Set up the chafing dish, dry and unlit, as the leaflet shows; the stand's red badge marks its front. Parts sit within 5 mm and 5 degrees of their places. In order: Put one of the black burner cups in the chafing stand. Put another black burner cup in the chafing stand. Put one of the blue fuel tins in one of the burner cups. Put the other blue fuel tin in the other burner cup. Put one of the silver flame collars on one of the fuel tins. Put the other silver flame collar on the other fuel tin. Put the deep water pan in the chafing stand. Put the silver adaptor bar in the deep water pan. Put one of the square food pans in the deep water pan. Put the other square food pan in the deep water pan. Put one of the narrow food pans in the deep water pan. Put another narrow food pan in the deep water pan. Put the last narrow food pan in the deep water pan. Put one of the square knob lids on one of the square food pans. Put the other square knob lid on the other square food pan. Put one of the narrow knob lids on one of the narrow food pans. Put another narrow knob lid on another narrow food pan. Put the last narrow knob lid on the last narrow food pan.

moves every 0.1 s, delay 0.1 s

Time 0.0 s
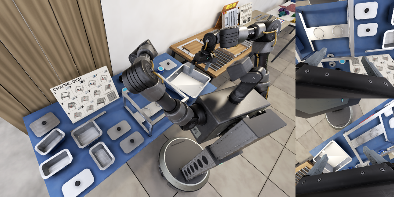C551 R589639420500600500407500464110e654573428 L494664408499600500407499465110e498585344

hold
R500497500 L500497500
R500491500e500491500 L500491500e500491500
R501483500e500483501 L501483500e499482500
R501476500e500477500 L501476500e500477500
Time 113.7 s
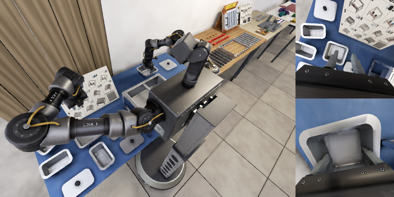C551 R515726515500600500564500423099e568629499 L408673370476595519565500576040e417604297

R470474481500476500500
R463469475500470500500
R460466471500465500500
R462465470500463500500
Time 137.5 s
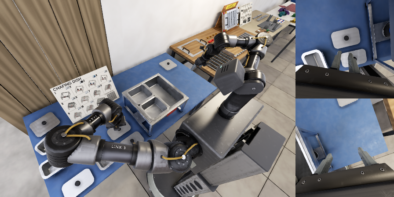C551 R610674473485595527587500550080e680602449 L462707351494597522596499529022e441614287

L469527452504475503500
L473525454503478503500e512528444
L480519464503483502500
L487512476502488502500
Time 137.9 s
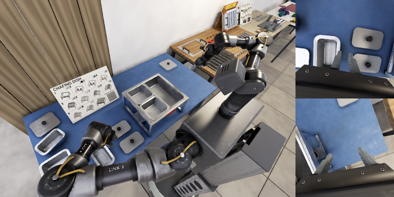C551 R610674473485595527587500549080e680601449 L449718331483596523580500560022e443628262

L494505489
hold
hold
hold
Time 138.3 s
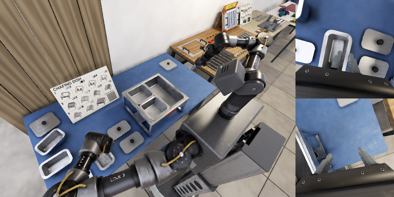C551 R610674473485595527587500549080e680602449 L446721325479595523573500569022e446632254

hold
L493503494
L487508489
L485516487
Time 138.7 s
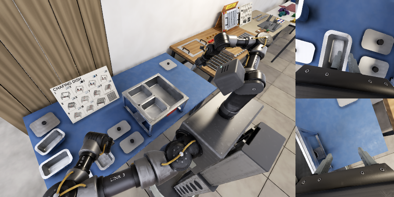C551 R610674473485595527587500549080e680602449 L445721324479595523573500568022e446632253

L487524488
L492531493500501500500
L497534497
L500528500
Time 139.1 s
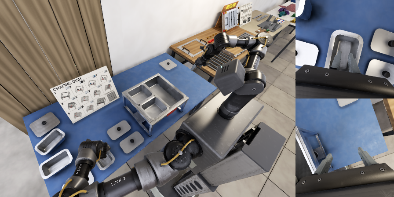C551 R610674473485595527587500550080e680602449 L440731319479595523573500568022e448636250

L501519500500500500539
L501509500
L500504500
L500501500
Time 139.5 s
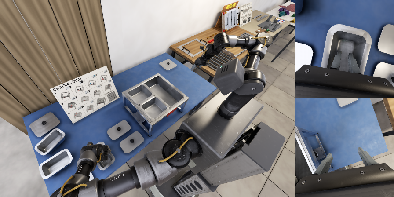C551 R610674473485595527587500549080e680602449 L440740319479595522573500568026e447638252

hold
hold
hold
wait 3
L500492500
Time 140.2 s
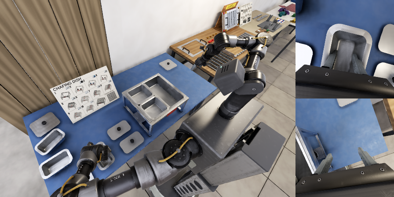C551 R610674473485595527587500549080e680602449 L440740319479595522573500568046e447639252

L500482500
L500473500
L501470500
L500474500
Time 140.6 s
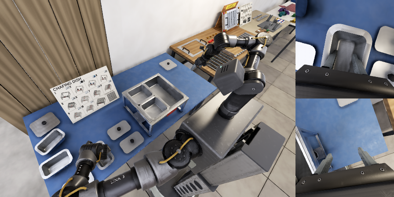C551 R610674473485595527587500549080e680602449 L440734319479595523573500568046e448637250

L500481500
L500490500
hold
hold
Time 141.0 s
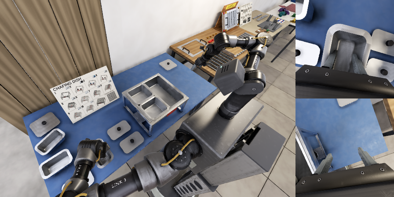C551 R610674473485595527587500549080e680602449 L440725319479595523573500568046e449635248

hold
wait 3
L506492509500503500500
L512484520500507500500
L520473533500512500500
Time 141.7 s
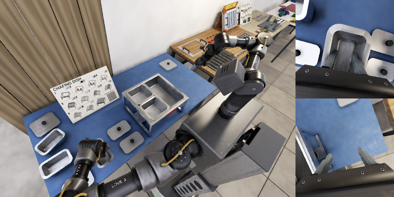C551 R610674473485595527587500549080e680602449 L440725320480595523574500567046e448635249

L527465542500515500500
L532461547500518500500
L535460548500519500500
L537460547500519500500e492469556
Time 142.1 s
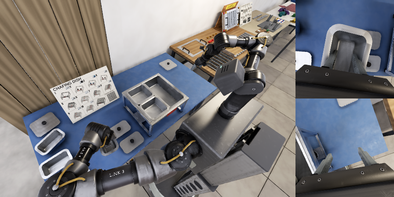C551 R610674473485595527587500549080e680602449 L450712336485595527586500550046e443629263

L538459546500519500500
L539459545500519500500
L541460544500520500500
L544464544500521500500e510467554
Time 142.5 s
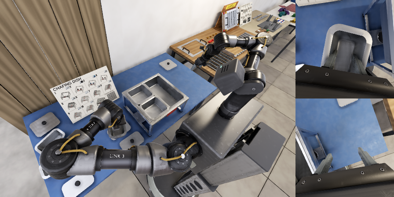C551 R610674473485595527587500549080e680601449 L466695356492595530597500525046e440616285

L546471544500521500500e513471555
L550482544500522500500e516479558
L554491544500523500500e518487561
L558496544500524499500e522492562
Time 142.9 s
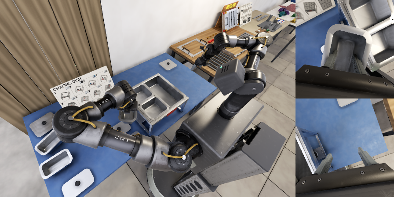C551 R610674473485595527587500549080e680601449 L485683374501595531600501495046e445604309

L559497542500524499500
L560498538501523500500
L562498536501523500500
L562498534501523500500
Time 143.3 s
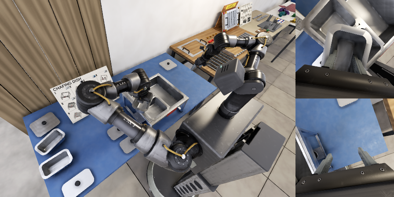C551 R610674473485595527587500549080e680601449 L509682392511595528592500462046e456602334

L562497532500523500500e540496547
L561498528500522499500e543496543
L557498524500519499500
L544498517501515500500
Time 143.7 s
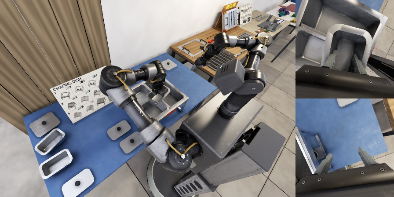C551 R610674473485595527587500549080e680601449 L535681405520595523575500434046e473601355

L528498511501510500500
L512498505
L503499501
hold
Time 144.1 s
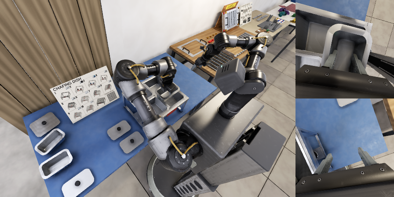C551 R610674473485595527587500549080e680601449 L548681411523595520564500423046e483601363

hold
hold
hold
hold
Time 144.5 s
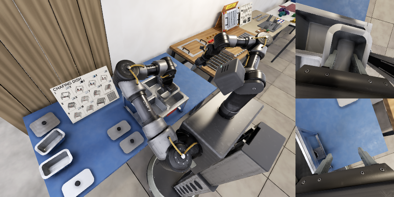C551 R610674473485595527587500549080e680601449 L548681411524595520564500423046e483601363

hold
hold
L510500502
L521502505
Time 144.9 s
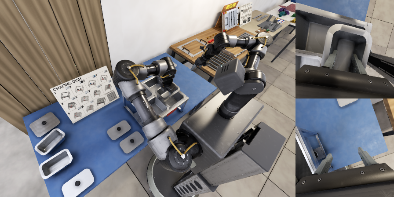C551 R610674473485595527587500549080e680601449 L548681411524595520564500423046e483601363

L533505507
L538509508
L531518507
L519527505
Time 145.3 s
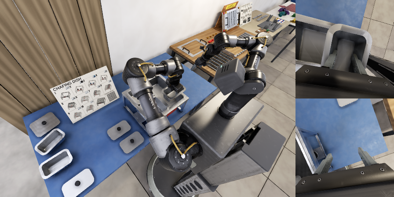C551 R610674473485595527587500549080e680601449 L562684414524595520564500423046e492602370

L507532502
L501535500
L499533499
L500530499
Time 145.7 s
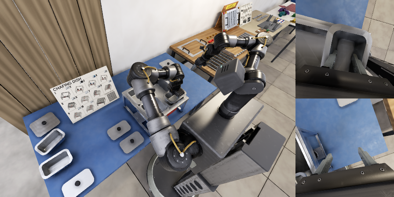C551 R610674473485595527587500549080e680601449 L565698415524595520564500423046e497612375

L500522500
L500514500
L499508499
L499504499
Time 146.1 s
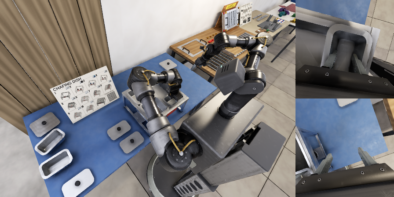C551 R610674473485595527587500549080e680601449 L565706415524595520564500423046e497619376

L499503499
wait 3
L499501499500500500490
L499500499500500500490
L499499499500500500490
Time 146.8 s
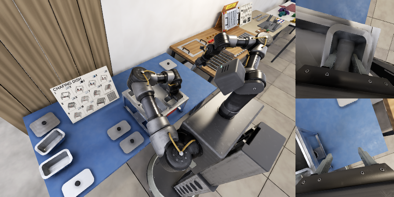C551 R610674473485595527587500549080e680601449 L565706415524595520564500423047e496619376

L499499500500500500491
hold
hold
hold
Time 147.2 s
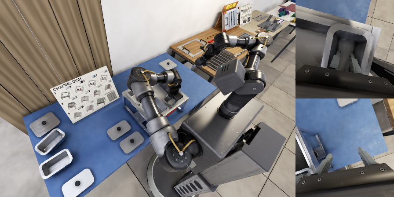C551 R610674473485595527587500549080e680601449 L564706415524595520564500423028e496619376

hold
L500487499
L499474499500500500494
L496461498500498500500
L491455497500496500500e493465487
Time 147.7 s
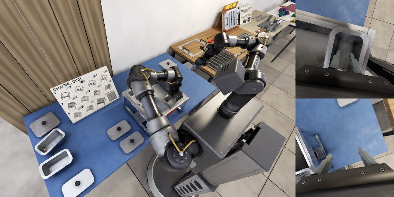C551 R610674473485595527587500549080e680601449 L564699415524595520564500423022e496616375

L475464493500489500500
L459478488500483500500
L445493483500477500500
L435500481500472500500
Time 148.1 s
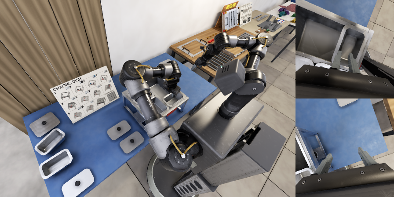C551 R610674473485595527587500549080e680602449 L552687411520595524577500436022e488605368

L433503479499471500500
L434503477499471500500e461498465
L435503476499471500500e463496462
L434502475500470500500
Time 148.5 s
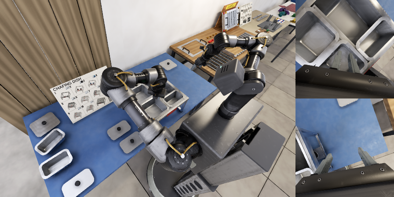C551 R610674473485595527587500550080e680602449 L525688402509595530596500473022e471604354

L434502473500470501500
L435503472500470501500
L435504471499470500500
L436506470499471500500e477500456
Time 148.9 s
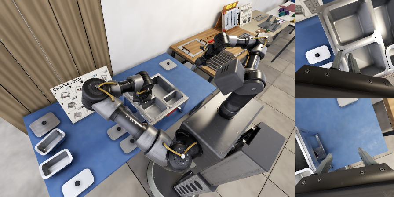C551 R610674473485595527587500550080e680602449 L498689391495595531599500516022e457604337

L437509469500471501500e483494458
L438512468500471501500e485499460
L439515467500471500500e485508461
L440516467500471500500
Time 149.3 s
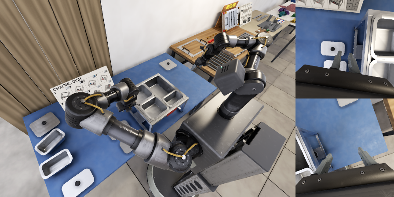C551 R610674473485595527587500550080e680602449 L472693378483595526584499555022e448604319

L440516466500471500500
L441516464500471501500
L442516462499471501500
L444517462499471500500e494513469
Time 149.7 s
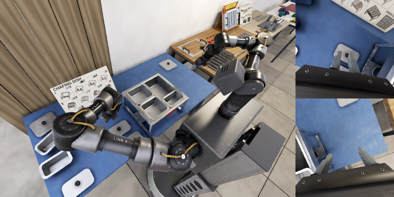C551 R610674473485595527587500550080e680602449 L447700363474595517554499584022e442611302

L444516461500471500500e496512470
L444516460500471501500e497512473
L445516460500472501500
L446516459500472501500
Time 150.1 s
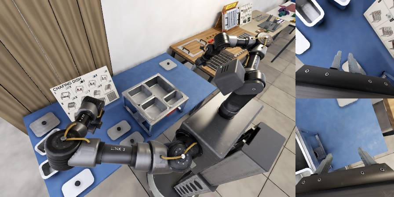C551 R610674473485595527587500549080e680602449 L424707346470595505515500599022e440617289

L446516458500471501500
L447516457500471501500
L449516457500471500500
L451516457500472500500
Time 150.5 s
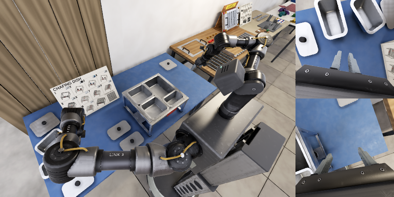C551 R610674473485595527587500549080e680602449 L402714328471595492474500596022e440623282

L453515459500474501500
L457513462500476501500
L468510471500482501500
L479506481500488501500
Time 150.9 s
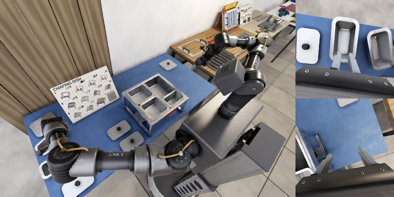C551 R610674473485595527587500549080e680602449 L384720311476595482441500580022e439629283

L490503493
L497500499500498501500
hold
L500499501500500500500
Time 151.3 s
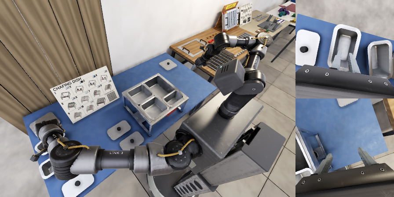C551 R610674473485595527587500549080e680602449 L380721307477595480434500576022e439631285

hold
hold
hold
L500500500
L499501498
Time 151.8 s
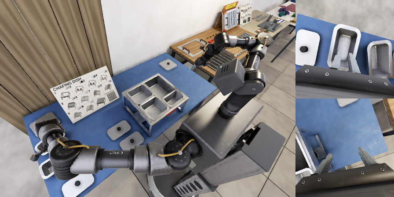C551 R610674473485595527587500549080e680602449 L380721307477595480435500576022e439631286

L493507492
L486516485
L487531486
L492541492
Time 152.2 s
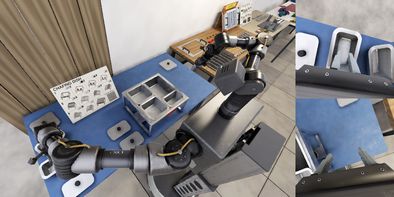C551 R610674473485595527587500549080e680602449 L377725303477595480434500576022e439634286

L497539497
L499528500500500501540
L500515501
hold
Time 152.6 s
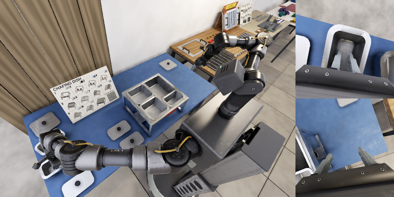C551 R610674473485595527587500549080e680602449 L375740302477595480435500576022e439644291

hold
hold
L500500500
hold
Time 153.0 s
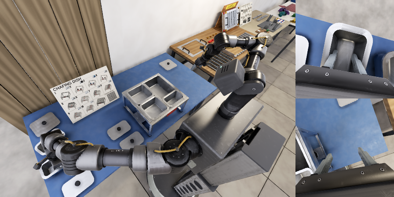C551 R610674473485595527587500549080e680602449 L375740302476595480435500576046e439645291

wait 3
L500490500
L500480500e498483495
L500469499
L501463499
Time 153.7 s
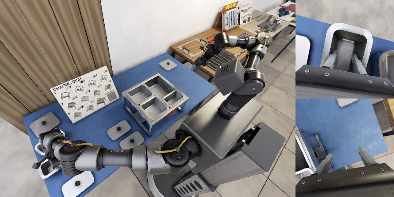C551 R610674473485595527587500549080e680602449 L375737302476595480435500576046e439642290

L501468500
L500478500
L500489500
hold
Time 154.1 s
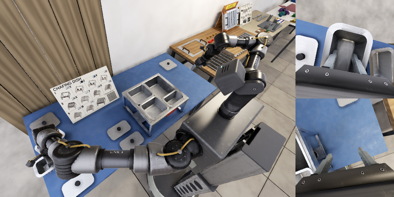C551 R610674473485595527587500549080e680601449 L375725302476595480435499576046e439634287

L500499500
hold
hold
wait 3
L508493507500505500500
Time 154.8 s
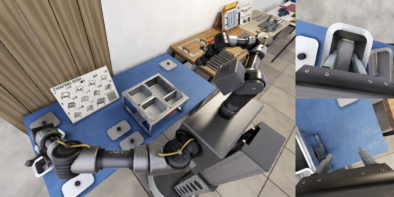C551 R610674473485595527587500549080e680601449 L375724302476595480435500576046e439633286

L519485515500511499500
L532478525500518500500
L542475532500523500500
L549476539500527500500
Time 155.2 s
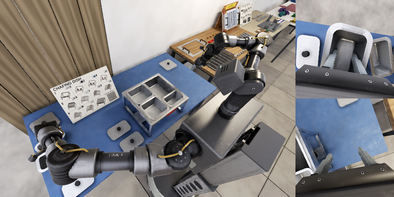C551 R610674473485595527587500549080e680601449 L382719308474595483446500584046e439629280

L552478542500529500500e503482491
L554480543499530499500e502485498
L554480543499529499500e501487505
L554480543500529499500e500488510
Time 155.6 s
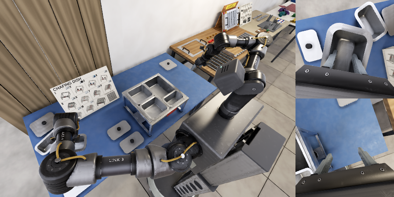C551 R610674473485595527587500549080e680602449 L403710325469595495484500599046e441622275

L555480543500530499500e500486514
L555480543500530499500e501483521
L556481543500530499500
L556480544500530499500
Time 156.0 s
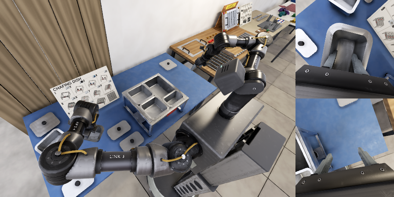C551 R610674473485595527587500549080e680602449 L425701342470595508525500597046e441616281

L555480543500530499500
L556480542500530499500e506481537
L557480542500530499500e508479539
L557480543500530499500e511479542
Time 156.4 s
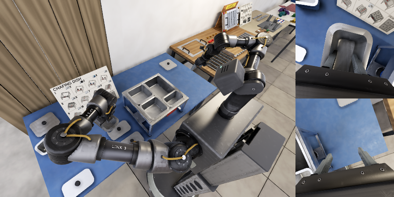C551 R610674473485595527587500549080e680602449 L447693360476595520563500578046e442609294

L557481543499530499500
L558484544500531500500
L558488543500531500500
L558494542500531499500
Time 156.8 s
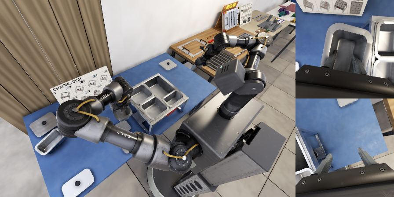C551 R610674473485595527587500549080e680601449 L470685378486595528590501544046e447602312

L559497542500531499500e521496548
L559499543500531499500e524497548
L558499542500531499500e527499547
L559499542501531499500
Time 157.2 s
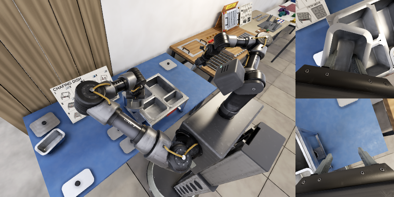C551 R610674473485595527587500549080e680601449 L494684396500595530600500500046e456600332

L559499542501531500500
L558499541500531500500
L558499541500531499500
L554499538501529499500
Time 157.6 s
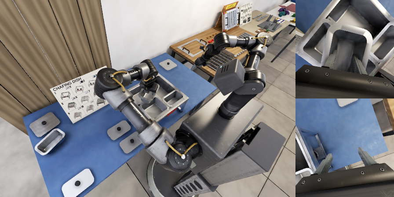C551 R610674473485595527587500549080e680602449 L518684413513595527590500457046e469601351

L550499535501526500500e544499534
L538499526501520500500
L525499518501513500500
L511499508501506500500
